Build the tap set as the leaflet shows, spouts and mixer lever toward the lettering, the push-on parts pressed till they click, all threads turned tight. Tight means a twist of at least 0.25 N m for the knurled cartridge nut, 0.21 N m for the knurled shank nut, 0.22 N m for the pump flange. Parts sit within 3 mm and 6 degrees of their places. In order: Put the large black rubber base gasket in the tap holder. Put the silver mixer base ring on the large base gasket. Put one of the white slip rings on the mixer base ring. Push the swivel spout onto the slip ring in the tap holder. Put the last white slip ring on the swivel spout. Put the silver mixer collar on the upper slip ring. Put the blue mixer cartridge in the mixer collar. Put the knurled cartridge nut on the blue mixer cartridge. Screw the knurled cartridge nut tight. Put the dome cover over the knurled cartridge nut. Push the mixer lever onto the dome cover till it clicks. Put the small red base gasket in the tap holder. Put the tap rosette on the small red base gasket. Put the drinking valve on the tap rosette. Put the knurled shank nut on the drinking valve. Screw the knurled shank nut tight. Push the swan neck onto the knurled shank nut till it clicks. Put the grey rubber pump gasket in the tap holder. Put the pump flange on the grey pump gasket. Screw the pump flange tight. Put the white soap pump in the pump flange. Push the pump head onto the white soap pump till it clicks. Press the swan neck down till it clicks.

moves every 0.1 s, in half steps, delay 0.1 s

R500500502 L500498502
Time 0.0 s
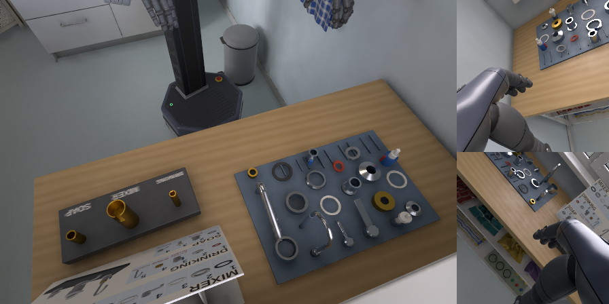C560 R455608420500600500559500419096t515488623i521606624m504606625r487607622l472604602e408619473 L567611423500600500441500581096t515512623i521394624m504394625r487393622l472396602e534608502

R500504502e500504498 L500504502
R498516502e500516498 L498516504e500516500
R498530504e500532500 L498532504e500532500
R500544504e509544511 L500544502e500542502
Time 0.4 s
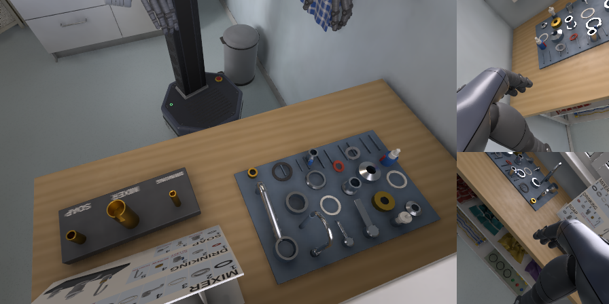C560 R455612420500600500559500419096t515488623i521606624m504606625r487607622l472604602e409623473 L567615423500600500441500581096t515512623i521394624m504394625r487393622l472396602e534612503

R500550502e520548522 L500548502e498544504
R498546502e518544518 L500544502e498542502
R498540504e504540504 L500538502e500538500
R498538504e496540496 L498536502e502538498
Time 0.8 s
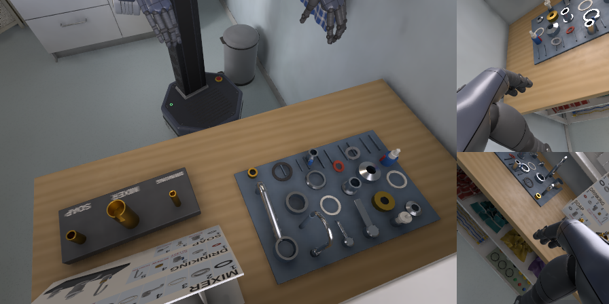C560 R455623420500600500559500419096t515488623i521606624m504606625r487607622l472604602e412633477 L567626423500600500441500581096t515512623i521394624m504394625r487393622l472396602e533621503

R500538502e496540496 L498538502e500540498
R500536502e493538495 L500536502e500538498
R498534502e487536489 L500532502e502536498
R498524502e473528472 L500522502e505532493
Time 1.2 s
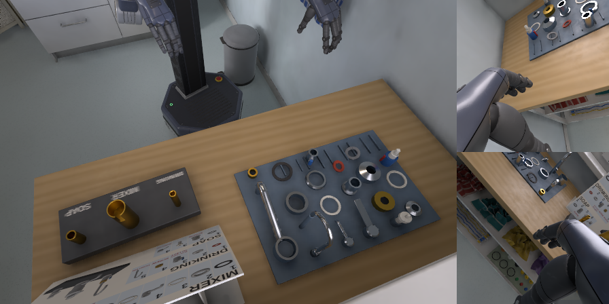C560 R455631420500600500559500419096t515488623i521606624m504606625r487607622l472604602e411641476 L567634423500600500441500581096t515512623i521394624m504394625r487393622l472396602e533630503

Re480514476
hold
hold
hold
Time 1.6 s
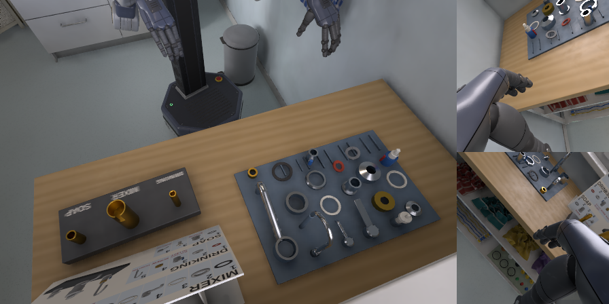C560 R455632420500600500559500419096t515488623i521606624m504606625r487607622l472604602e408643473 L567635423500600500441500581096t515512623i521394624m504394625r487393622l472396602e534632502

hold
R506506475500512500500 L495512529
R513512445500524500500 L487526557
R516518416500534500500 L482538586
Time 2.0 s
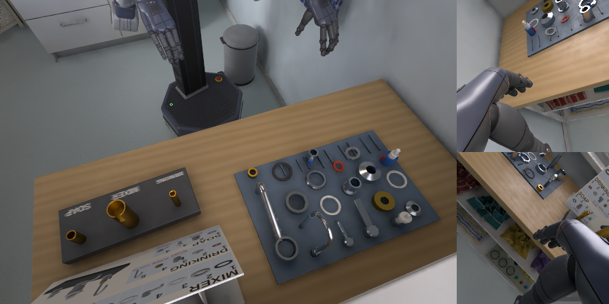C560 R457634414500600501552501414096t515488623i521606624m504606625r487607622l472604602e406642468 L565638429500600500441500581096t515512623i521394624m504394625r487393622l472396602e532635508

R520522398498542500500 L476546607
R524522389498548500500e496472414 L473552619
R522522389498550500500e506468415 L474556625
R513526402498558500500e520476434 L474558627
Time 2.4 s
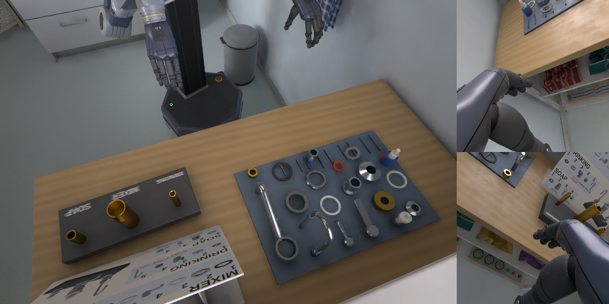C560 R461639390499600501519501402096t515488623i521606624m504606625r487607622l472604602e405636449 L560649454500600500441500581096t515512623i521394624m504394625r487393622l472396602e520645532

R501532428498566498500e530488455 L474558627
R485534473496570498500e531504487 L472560625
R471534513496570500500e527516513 L469564621502500502500
R462536540498570500500e523522532 L469574615504500504500
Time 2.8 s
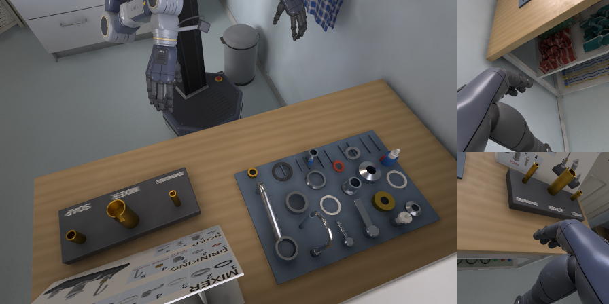C560 R458646382500600500468500405096t515488623i521606624m504606625r487607622l472604602e411636445 L554662481500600500441500581096t515512623i521394624m504394625r487393622l472396602e499642561

R461540550500564500500 L468584609507500505500
R473546537500542502500 L465590600509500505500
R488546519500522502500 L464598592509500505500
R495528509 L466606582511500507500
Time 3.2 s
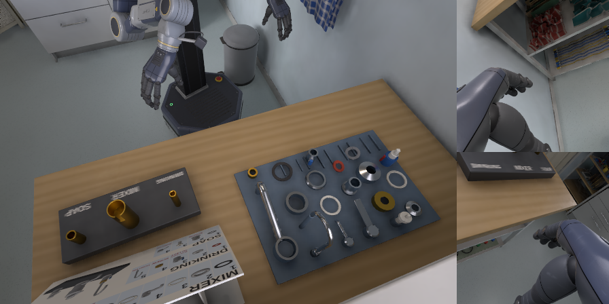C560 R453656389500600499438500422096t515488623i521606624m504606625r487607622l472604602e415640454 L547682504496600506441493580096t515512623i521394624m504394625r487393622l472396602e483628580

R496510504 L465610574513500509500
L462616566513500511500
L461620560513500511500
L463622554515500511500
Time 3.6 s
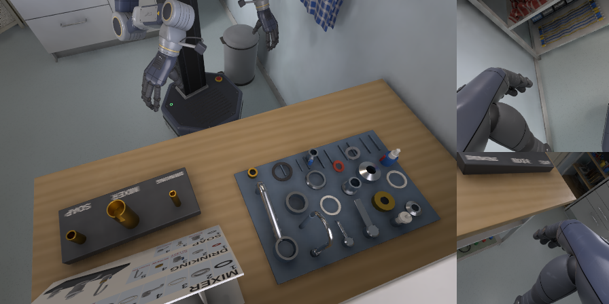C560 R452657389500600500437500422096t515488623i521606624m504606625r487607622l472604602e415641456 L538708519488598516442480579096t515512623i521394624m504394625r487393622l472396602e481624585

L465622552515500511500
L463620552515500511500
L463620552515500511500
L463622552513500511500
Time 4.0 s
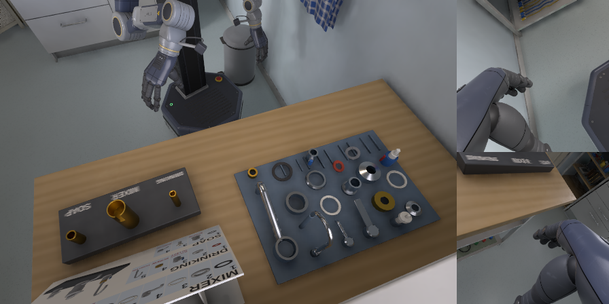C560 R452657389500600500438500422096t515488623i521606624m504606625r487607622l472604602e415641456 L530736531480594527444466576096t515512623i521394624m504394625r487393622l472396602e486629581

L463622552513500511500
L465614552515500509500
L468604547513500509500
L475580536509500507500
